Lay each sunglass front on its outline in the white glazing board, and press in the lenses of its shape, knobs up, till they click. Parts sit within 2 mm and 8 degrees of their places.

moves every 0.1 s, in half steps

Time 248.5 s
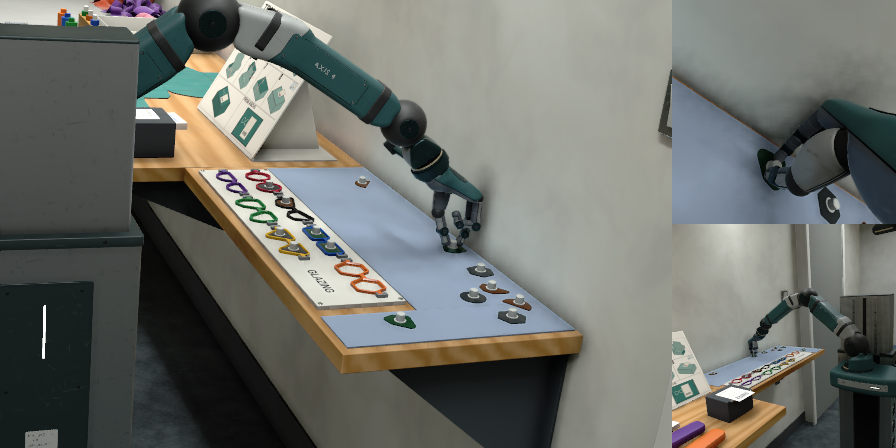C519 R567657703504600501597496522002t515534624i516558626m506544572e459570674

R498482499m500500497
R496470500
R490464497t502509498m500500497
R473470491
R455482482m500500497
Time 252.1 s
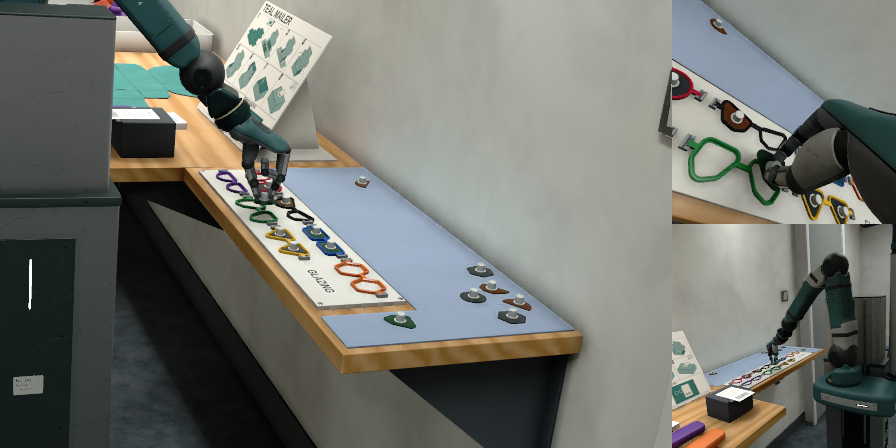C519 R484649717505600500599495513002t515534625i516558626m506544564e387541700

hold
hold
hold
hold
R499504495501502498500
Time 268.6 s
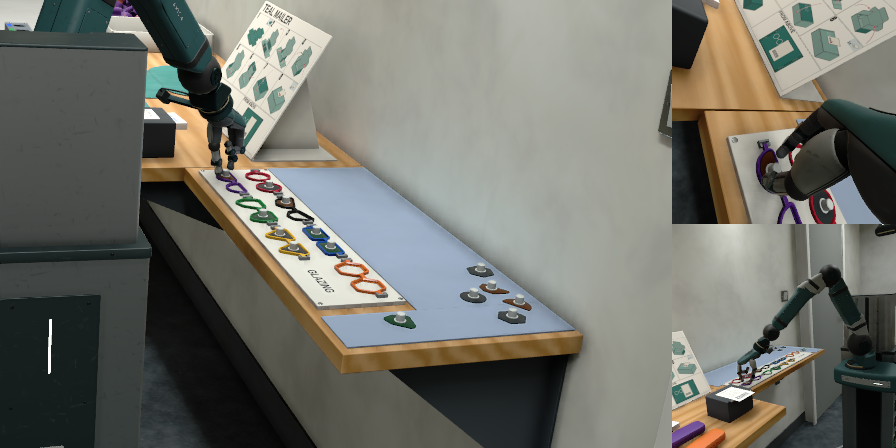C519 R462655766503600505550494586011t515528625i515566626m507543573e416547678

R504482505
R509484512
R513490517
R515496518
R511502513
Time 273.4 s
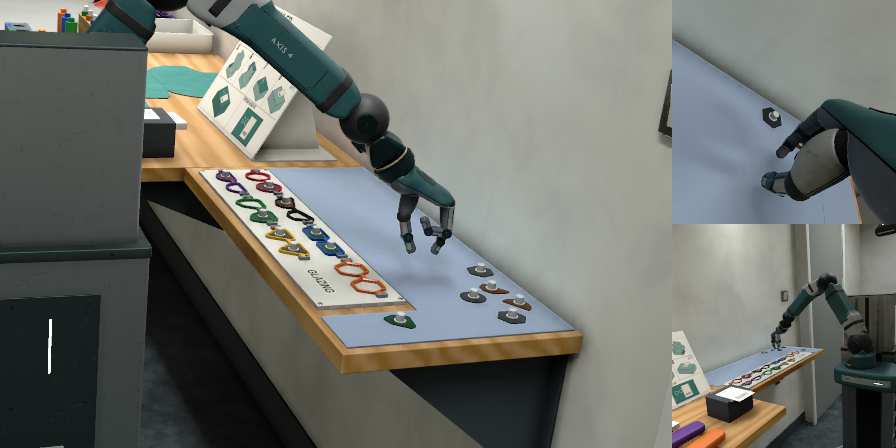C519 R552650667504600501600496509012t516528625i515566626m507543574e445554653

R536500452498508499500
R522500471
R509500485500502500500
hold
hold
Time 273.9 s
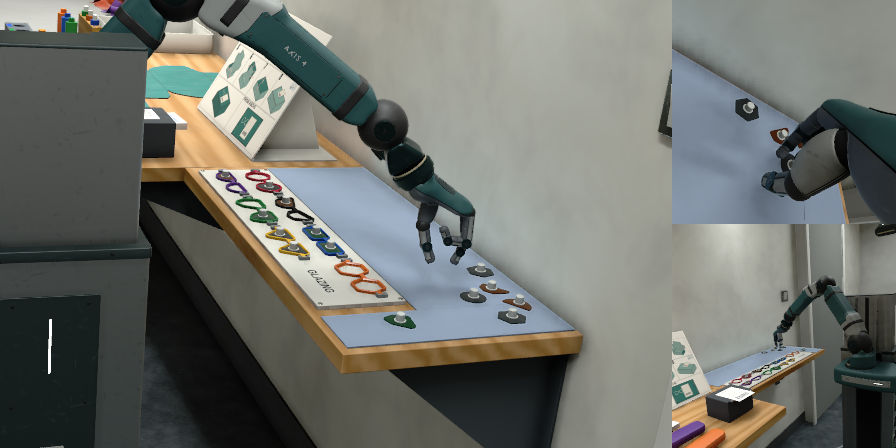C519 R557650660504600500600496505012t516528625i515566626m507543574e449556651

hold
B496500500
B483500500
B468500500
B460500500
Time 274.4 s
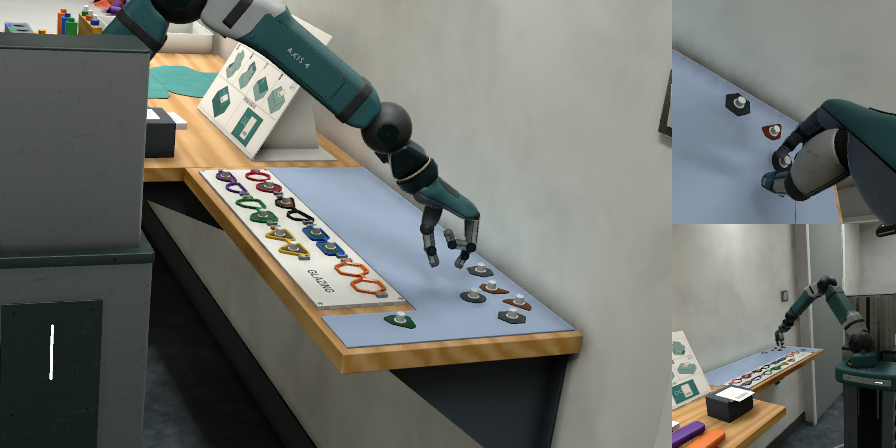C519 R560650654504600500600496505012t516528625i515566626m507543574e452556645

B464500501
B477500501
hold
hold
hold
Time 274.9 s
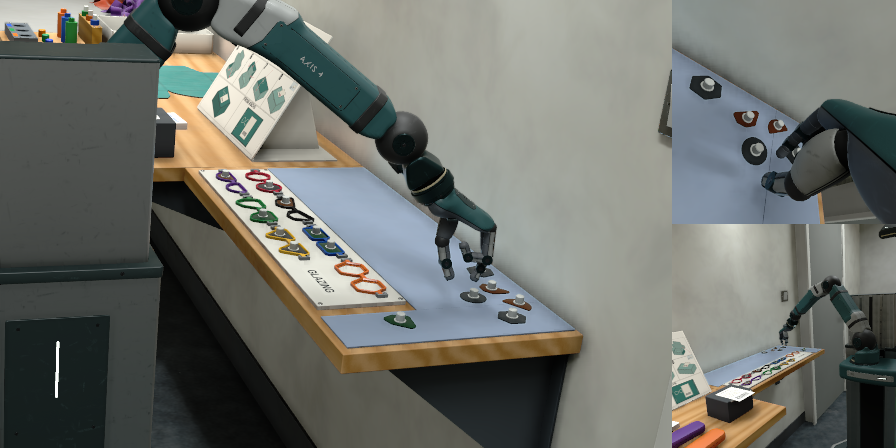C519 R563650644504600500600496505012t516528625i515566626m507543574e455556635

hold
hold
hold
R503500502
R509500508
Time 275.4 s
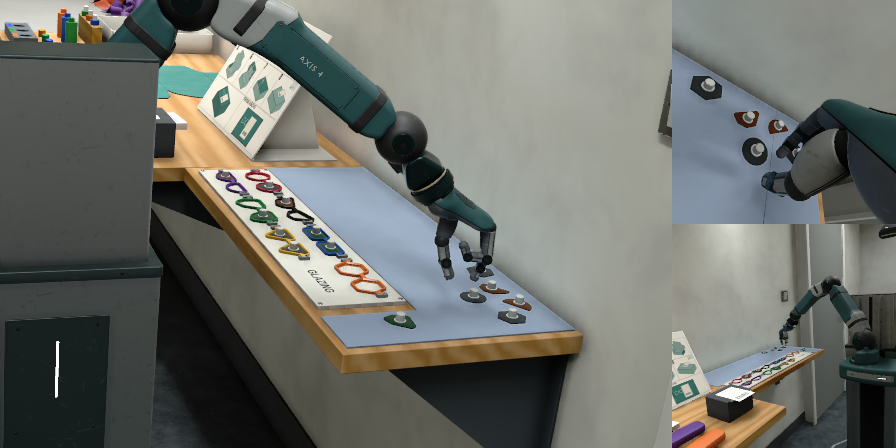C519 R564650644504600500600496505012t516528625i515566626m507543574e455556636

R517502515500498500500
R524506519500496500500
R525510520
R522514518
R513520513500498500500
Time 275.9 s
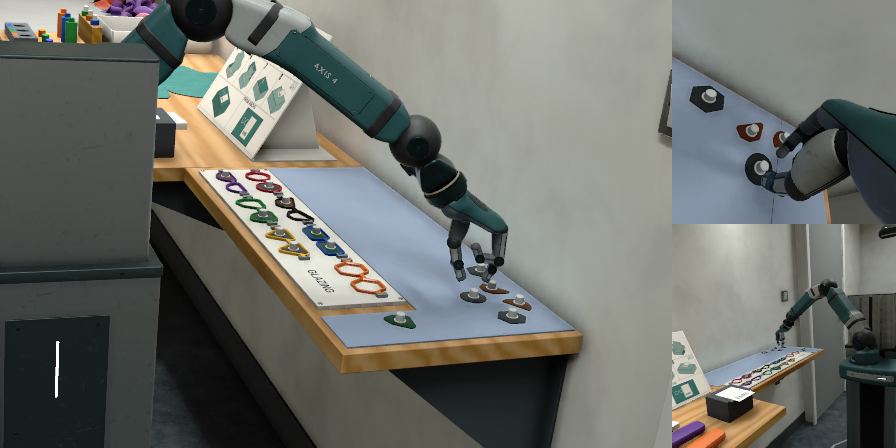C519 R569652649504600500600496507012t516528625i515566626m507543574e460560637

R506522506
R502520504
R502518501
R500514500
R498508499
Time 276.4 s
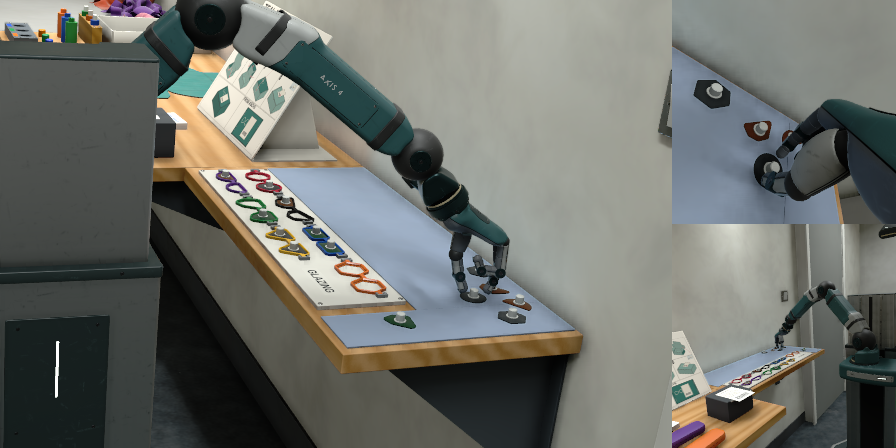C519 R570657650504600500600496508012t516528625i515566626m507543574e463562638

hold
R500500500
Rt500506500i501493500
hold
Ri501493500
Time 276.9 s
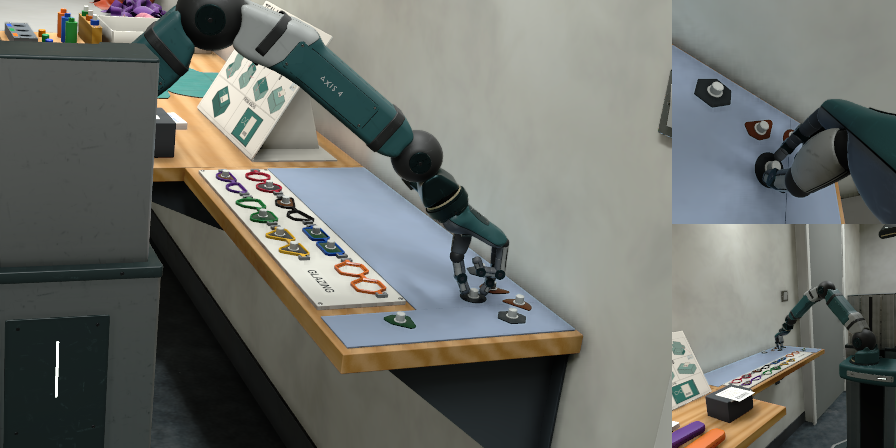C519 R570657650504600500600496508004t516532625i516560626m507543574e463563638

Rt500505500i501493500
Rt499503500
Rt500504499i501495498
Rt500508497i501492496m500500497
Rt501508497
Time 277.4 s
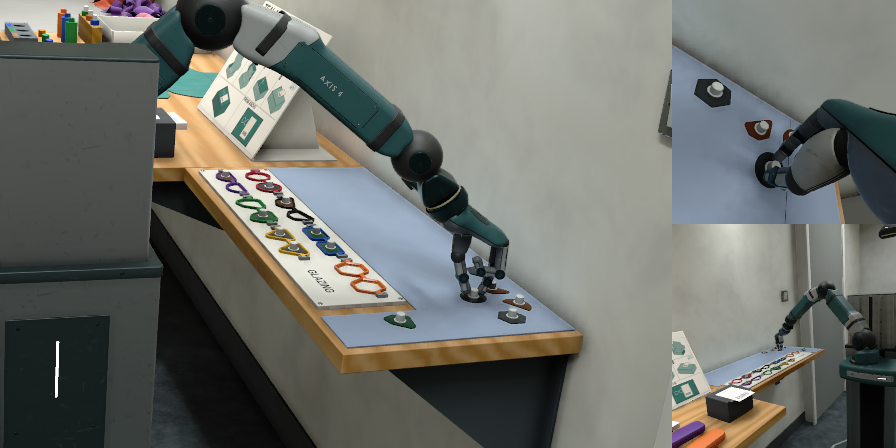C519 R570657650504600500600496508002t515534625i516557626m507543573e463563638

Rt501510497i501490497m500500497
R500492500m500500497
R499482502m500500497
R498470503
R492464509500498500500m500500497
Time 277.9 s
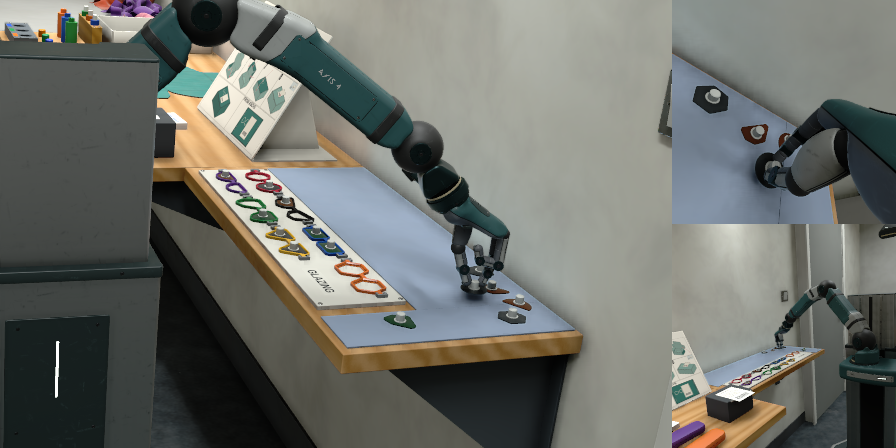C519 R570653650504600500600496508002t515534624i516557626m507543568e462561638

R481468524500496500500
R468482542500492500500
R455492559500488500500m500500497
R446498575500486500500
R439500582500484500500
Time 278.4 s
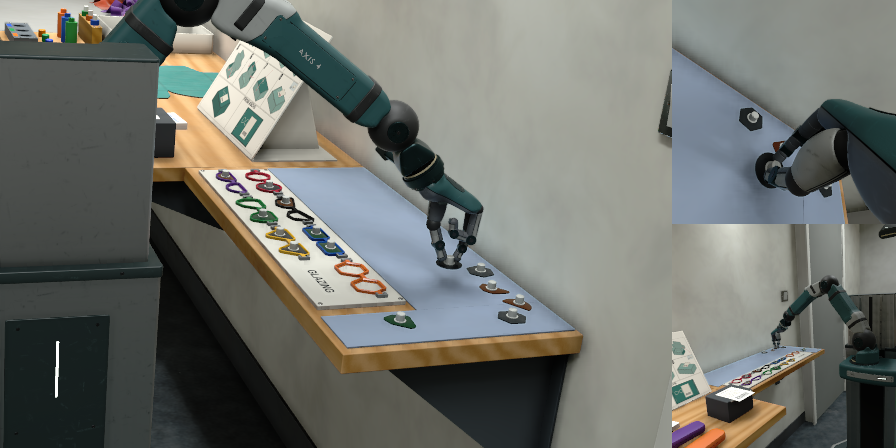C519 R559649664504600501598496518002t515534624i516557626m507544564e454556641

R436500588500482500500m500501499
R435500589500482500500
R435500589500480500500
R435500589500480500500
R435498589501480503500
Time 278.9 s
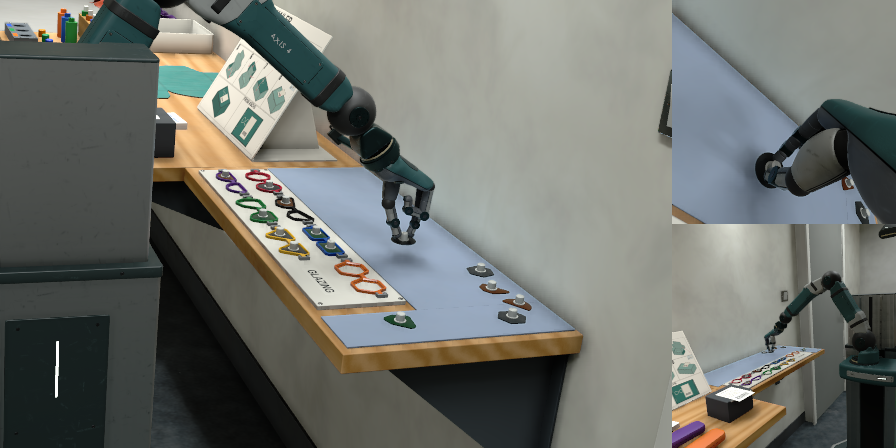C519 R542649686505600501594495535002t515534624i516557626m507545564e445551646

R435500589501480503500
R435500589500480500500
R435500589500478500500
R435498589500478500500
R434500591502480501500
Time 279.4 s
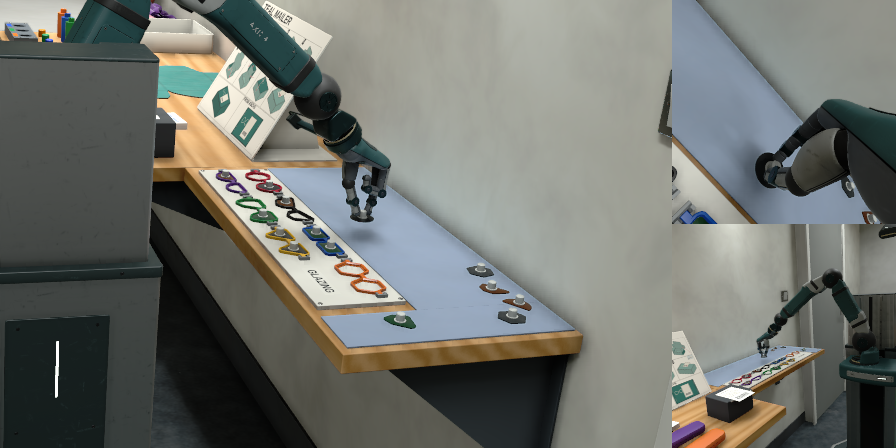C519 R525649709504600501585496552002t515534624i516557626m507545564e438549652

R432500590502480501500
R432500590500478500500
R433500588500478500500
R435500589500478500500
R435500589502478501500
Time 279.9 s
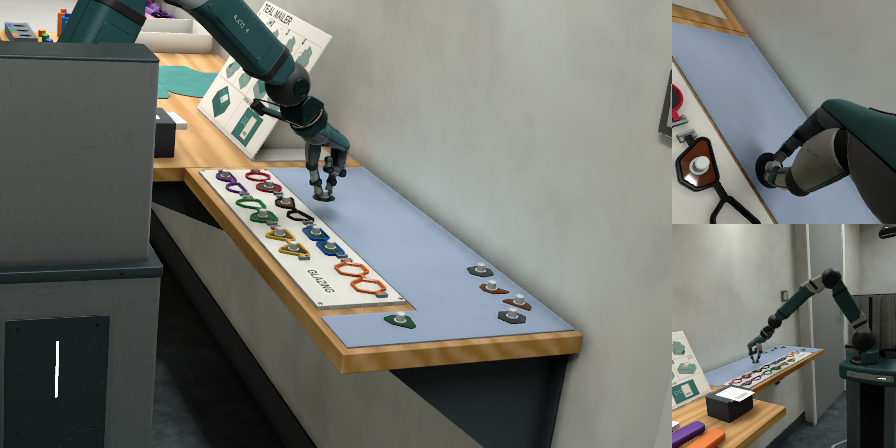C519 R509649732504600502573496568002t515534624i516557626m507545564e434549658

R432500590502480501500
R431498589502480501500
R433498588500480500500
R433500588500480500500
R433500588500480500500
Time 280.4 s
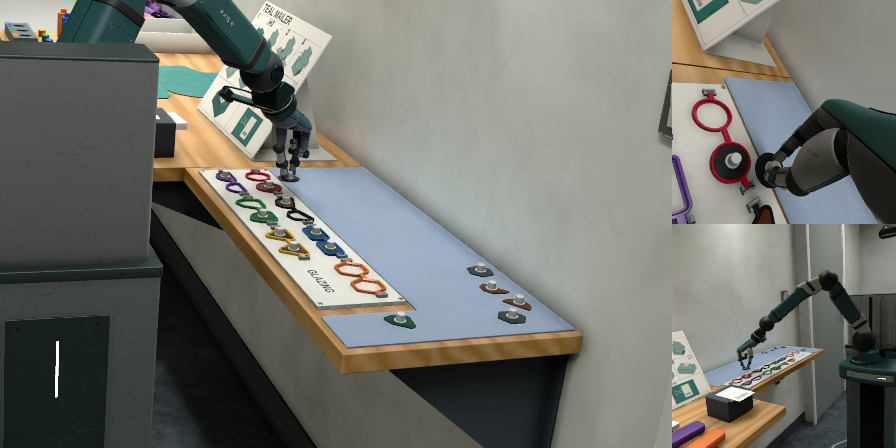C519 R492649755503600503559496581002t515534624i516557626m507545564e432552666

R433500586500480500500
R439500578502484501500
R448500567502486501500
R462500547500490500500
R475500530500494500500
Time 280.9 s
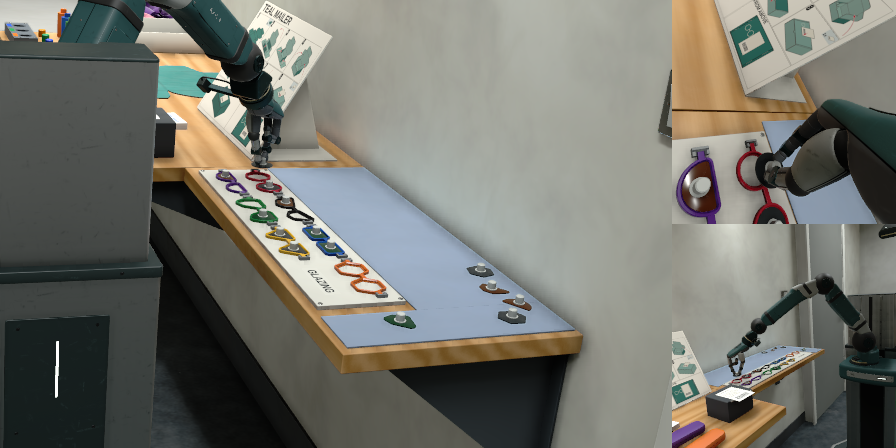C519 R479649771502600503548496588002t515534624i516557626m507545564e430555675

R487500513
hold
hold
hold
R498504499501500498500
R498510499501498498500
